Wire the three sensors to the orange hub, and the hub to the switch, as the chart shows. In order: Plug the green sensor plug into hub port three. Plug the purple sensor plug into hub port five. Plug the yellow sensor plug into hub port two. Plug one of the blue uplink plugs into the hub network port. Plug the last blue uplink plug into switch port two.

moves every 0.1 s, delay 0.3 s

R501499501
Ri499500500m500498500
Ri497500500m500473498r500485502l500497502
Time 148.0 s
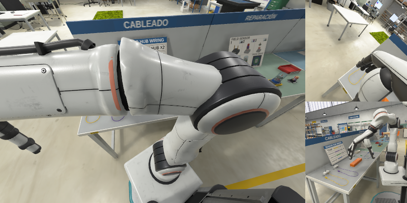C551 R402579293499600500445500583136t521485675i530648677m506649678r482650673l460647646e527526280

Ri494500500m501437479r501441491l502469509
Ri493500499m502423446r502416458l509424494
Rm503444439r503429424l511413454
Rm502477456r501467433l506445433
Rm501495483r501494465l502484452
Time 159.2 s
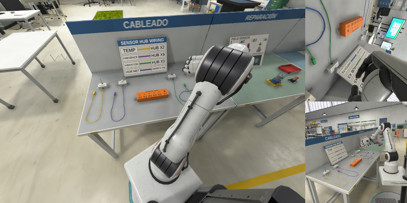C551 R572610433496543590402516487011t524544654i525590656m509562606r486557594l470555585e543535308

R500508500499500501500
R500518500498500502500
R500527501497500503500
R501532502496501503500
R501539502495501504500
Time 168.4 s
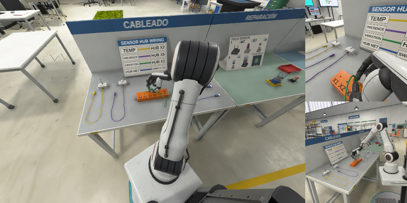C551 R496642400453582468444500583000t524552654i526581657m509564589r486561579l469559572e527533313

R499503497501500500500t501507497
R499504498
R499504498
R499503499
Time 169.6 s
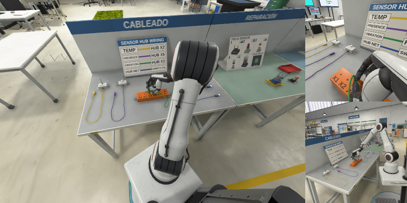C551 R495645400453583469444499583000t524553654i526581657m509564589r486561579l469559572e527534314

Rt502513494i503487493
Rt502515493i503485493
Rt502516492i503485492
hold
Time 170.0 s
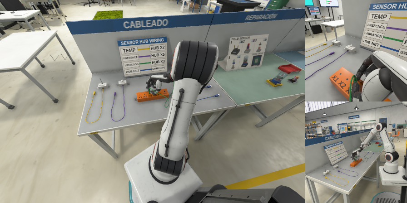C551 R495646400453583469444499583000t525553654i526581656m509564589r486561579l469559572e527534315

hold
R498504498t502517491i503483491
R498506497t502519491i503482490
R498507497
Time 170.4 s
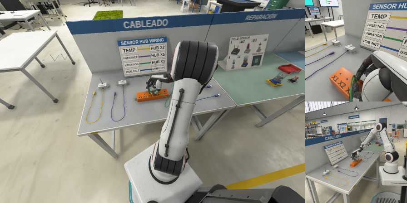C551 R495646400453583469444499583000t525553654i526581656m509564589r486561579l469559572e527534315

R499508497500500500500
R499509498
R498509498t502519490
hold
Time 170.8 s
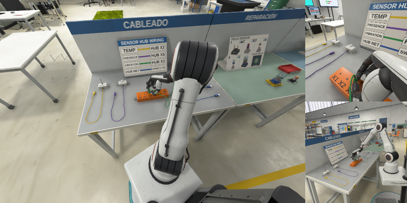C551 R495647400453583470445499583000t525553654i526581656m509564589r486561579l469559572e527534315

hold
R499505498
R499503498
R499501498
R500499498
hold
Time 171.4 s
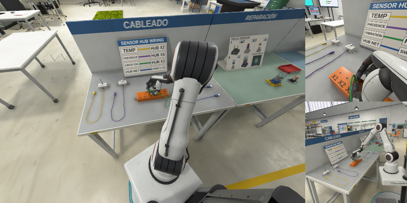C551 R495648400453583470445499583000t525553654i526581656m509564589r486561579l469559572e527534316

hold
R499498499i504481489
hold
R500498499
hold
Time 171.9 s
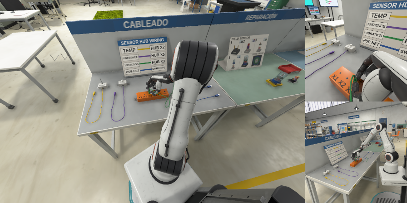C551 R495647400453583469445499583000t525553654i526581657m509564589r486561579l469559572e527534315

hold
Rt502510495i502490495
Rt500500499i500499500
Rt500499500i500501500
Rt500498500i500502500
Rt500498500i500502500
Rt500497500i499502500
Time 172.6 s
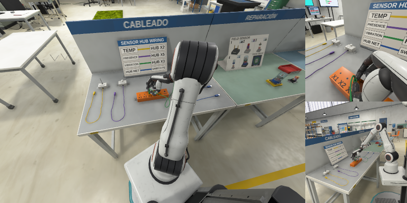C551 R495647400453583469445499583000t524552654i526582657m509564589r486561579l469559572e527534315

Rt500493500i499507499m500499506r500500504l501498505
Rm500499508r500498505l500498505
Rm500499508r500497510l501497508
Ri500501500m500500509l501498506
Rm500500508r500500505l500500504
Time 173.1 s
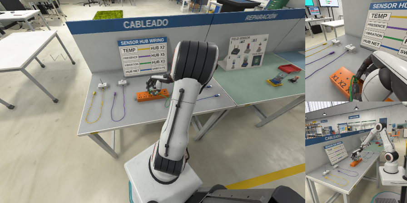C551 R495647400453583469445499583008t524546654i525588657m509563592r486560582l469558574e527534315

Rm500500503r500500503l500500502
Rm500500503r500500503l500500503
R500499499l501500502
R501498500r500499502l501500502
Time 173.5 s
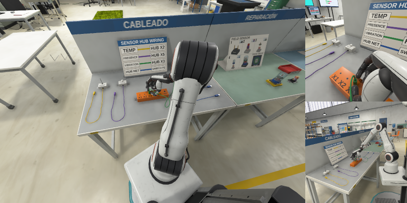C551 R495647400453583469444499583012t524543654i525591656m509562603r486558590l469556581e527534315

R501497500
R502495500r500500501
R503492501
R504489502
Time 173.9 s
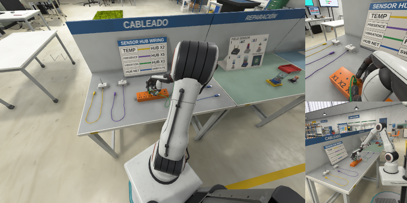C551 R496646400453583469445499583011t524543654i525590656m509562605r486557594l470556584e527534315

R505486503
R506486503
R506487503
R504491502
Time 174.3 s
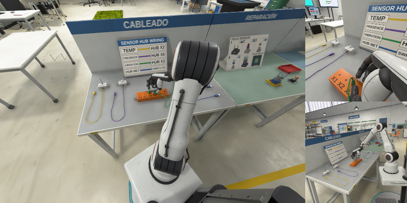C551 R497642401453583469445499583011t524543654i525590656m509562605r486557594l470556584e527533314

hold
hold
hold
R500491498505500500500
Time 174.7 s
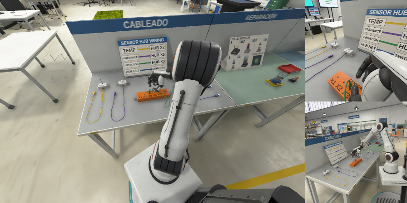C551 R499638402453583469445499583011t524543654i525590656m509562605r486557594l470556584e528533313

R501481498511501500500
R500473497517501499500
R496472497520499498500
R488473496523497497500
R480478496525496497500
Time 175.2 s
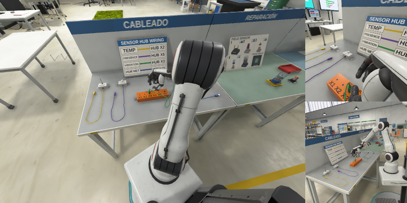C551 R499632402453587483445487583011t524543654i525590656m509562605r486557594l470556584e526530304

R470486497526495496500
R463495498525493495500
R459500498524492493500
R458501498524492492500
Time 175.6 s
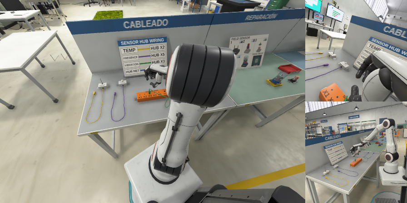C551 R491622403458590514439461569011t524543654i525590656m509562605r486557594l470556584e520526289

R456502498524492491500
R455502499523492490500
R454502499523492488500
R455502499523492487500
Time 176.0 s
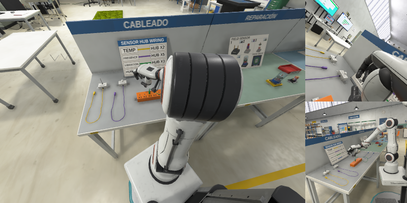C551 R473622404466585542426449544011t524543654i525590656m509562605r486557594l470556584e518525282

R453502499522491486500
R454502500521492486500
R453502500520492485500
R452503500519491483500
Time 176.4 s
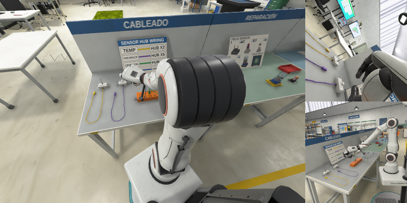C551 R454622405477572565412456518011t524543654i525590656m509562605r486557594l470556584e517525281

R452504501519491482500
R455508501517491482500
R468523500509493485500
R480538500502495489500
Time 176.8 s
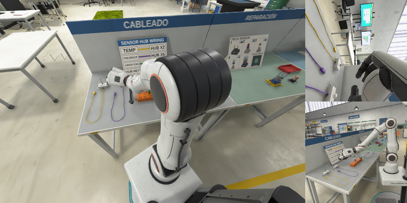C551 R434623407485555582402479497011t524543654i525590656m509562605r486557594l470556584e514526287

R491541500498497493500
R497535500496499496500
R500525500496499498500
R500517500497499499500
